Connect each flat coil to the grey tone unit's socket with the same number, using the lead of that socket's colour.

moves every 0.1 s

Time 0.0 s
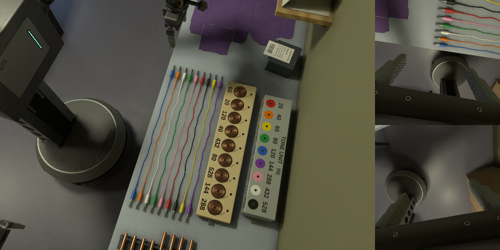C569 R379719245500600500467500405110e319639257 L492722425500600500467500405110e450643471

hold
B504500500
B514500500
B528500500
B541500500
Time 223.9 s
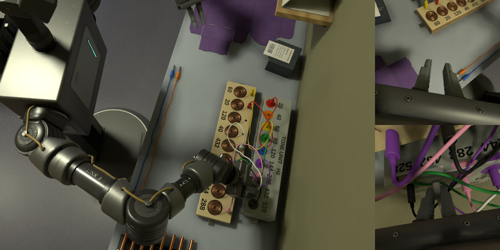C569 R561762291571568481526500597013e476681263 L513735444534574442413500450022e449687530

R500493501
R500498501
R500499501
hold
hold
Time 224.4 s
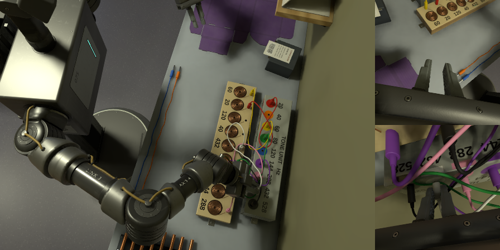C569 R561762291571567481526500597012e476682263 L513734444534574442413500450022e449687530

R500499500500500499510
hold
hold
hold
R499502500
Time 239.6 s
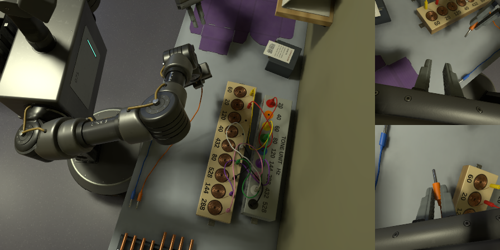C569 R514752391524594525591469528013e486662318 L513735444534574442413500450022e448687530

R532479464479483487500
R532480465479483488500
R532481465479483488500e486476513
R532482466479483488500
R532482465479483487500
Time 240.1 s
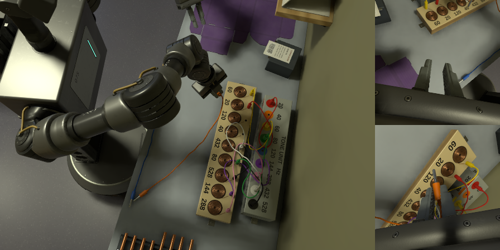C569 R529743375538592503572468562013e480649323 L513735444534574442413500450022e448687530

R532483466479484487500
R532484466479483487500
R533485466479483488500e501500495
R533489466479483488500e508509486
R533497466480483488500e513518481
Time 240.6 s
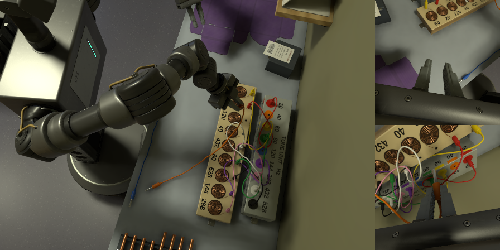C569 R547735356560578484541486590013e479647322 L513734444534574442413500450022e448687530

R528513471482485489500e516526484
R520534480487490492500e521540486
R510550491493495495500e523550490
R504557496e521554493
R500551499
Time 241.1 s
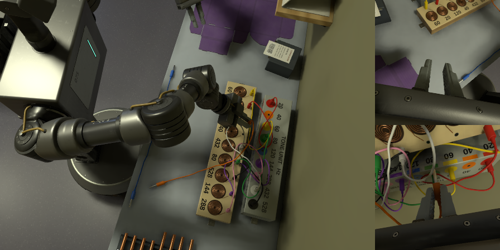C569 R556749347572567480526500597013e488667316 L513734444534574442413500450022e448687530

R499536500
R499520500
R499508500
hold
hold
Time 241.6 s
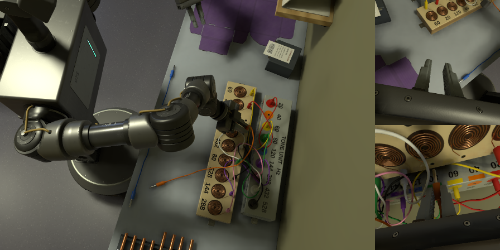C569 R556762347572567480526500597013e491675316 L513735444534574442413500450022e448687530

hold
R499502500500499501500
R499504500e501506494
R499506500e502510493
R499508499e503514494
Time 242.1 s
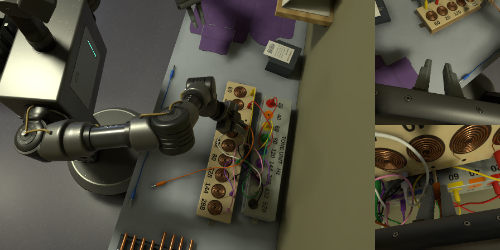C569 R555764347571567481525500597013e491677315 L513734444534574442413500450022e448687530

R500511499e502511497
R500514499
R500515500
R499515500501500500500
R500512500
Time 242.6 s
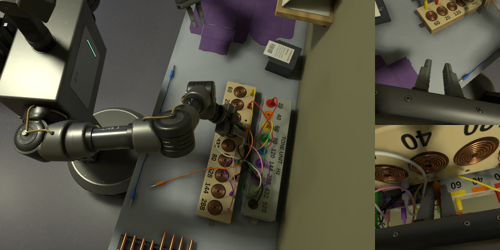C569 R555769347572566481525500597013e492683315 L513734444534574442413500450022e448687530

hold
hold
hold
R500514500
R500521500
R500521500
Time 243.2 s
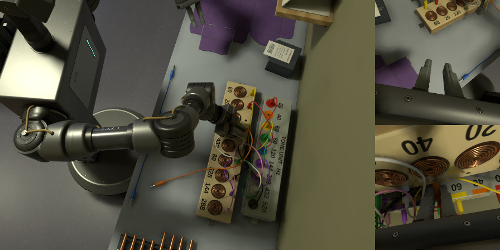C569 R555771347573566481526500597013e492685315 L512734444534574442413500450022e448687530

R500516500
hold
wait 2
R500514500501500504500
R501516500
hold
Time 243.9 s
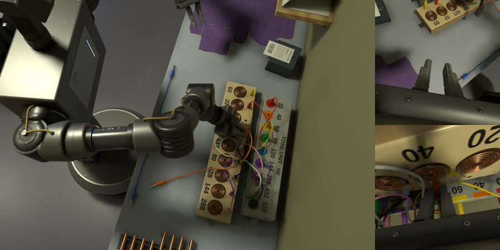C569 R555772347573566481526500597013e493686315 L512734444534574442413501450022e448687530

R501515500
R500508500501500503500
R500501500
R500499500
hold
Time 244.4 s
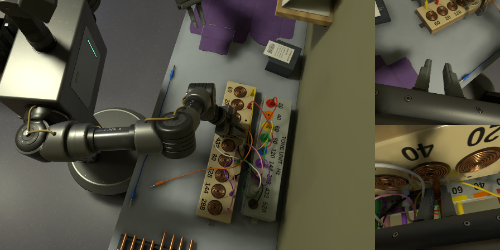C569 R555772347572567481526500597013e492685315 L513735444534574442413500450022e448687530

hold
hold
hold
R500499500500500500510
R500500500
hold
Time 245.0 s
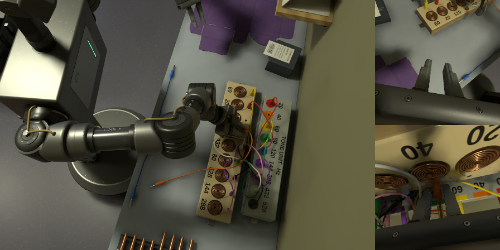C569 R555772347572567481526500597022e492685315 L513734444534574442413500450022e448687530

R498500501
R490488502
R482474504
R479457505e493464500
R479449504501501500500e490457498
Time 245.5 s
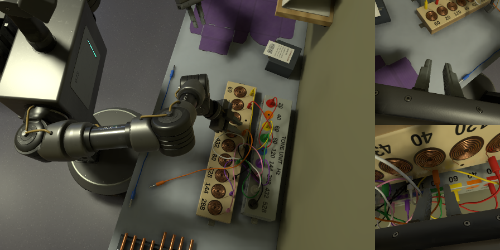C569 R550763348572567481525500597022e491678315 L513735444534574442413500450022e448687530

R478444497507505500500e486450489
R477448488515509500500e482449477
R478459480521513500500e482459464
R479472477524515500500
R481481475525516501500
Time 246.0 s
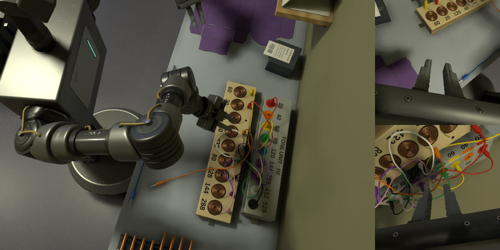C569 R538739341570571489542471586023e483657302 L513734444534574442413500450022e448687530

R482485476525516501500
R482488476524517502500
R481489476524517503500
R481490477524517504500
R481492477524517505500
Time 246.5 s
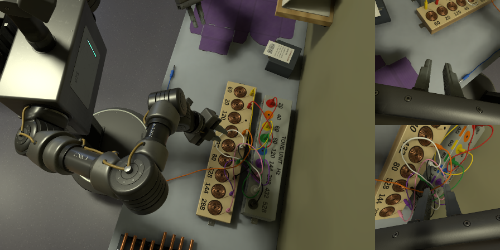C569 R529734331566575499563446556023e475655277 L513734444534574442413500450022e448687530

R481494477523516506500e475503455
R481496477523516507500
R481497478523516508500
R481498478523516508500e472519455
R482499478522516509500
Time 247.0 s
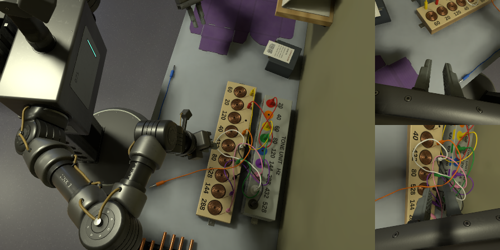C569 R519732319558580515581441507023e462660255 L513734444534574442413500450022e448687530

R482500478522516510500
R482500479522516510500
R481501479523515510500
R481502479523515511500
R482503479522515512500
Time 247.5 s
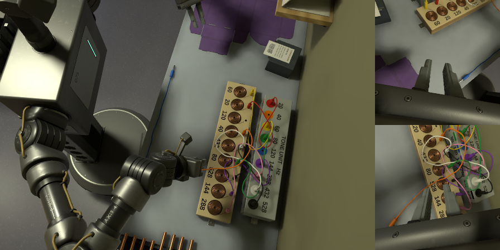C569 R510732308549581532585462464023e444671236 L513734444534574442413500450022e448687530

R482503479522515512500
R483504481521513511500
R489503488514508507500
R496501495
hold
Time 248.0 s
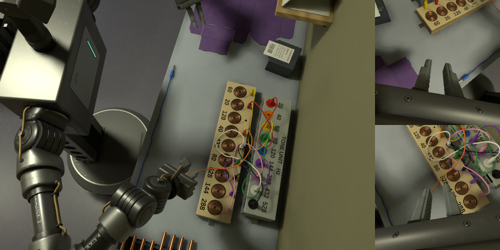C569 R504733301545577544582484445023e430680227 L513734443534574442413500450022e448687530

hold
hold
hold
B500500499
B500500491
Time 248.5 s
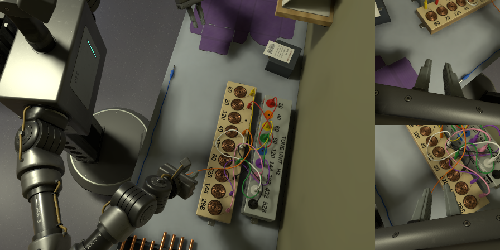C569 R504733301545578544582484445023e430680227 L513734443534574442413500450022e448687530

B500500475
R499500499 L500500499 B500500458
L500499497 B500500445
R499500497500501500500 L500499497 B500500437
R499500498 B500500435
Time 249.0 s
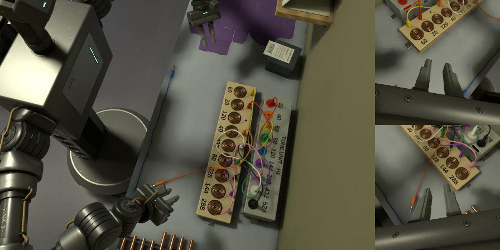C569 R487733280553578534570484430023e404680222 L523734418522574437405500467022e472687518

L500500500 B500500439
B500500448
B500500461
R501500501 L500500501 B500500477
L500500502
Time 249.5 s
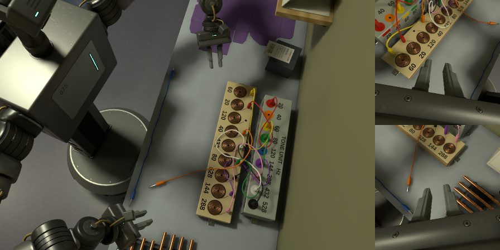C569 R470733266557578526558484420023e375680221 L527734397512574434402500482022e495687501

R502499502 L500500503
R501499502
hold
hold
L490506476501509499500
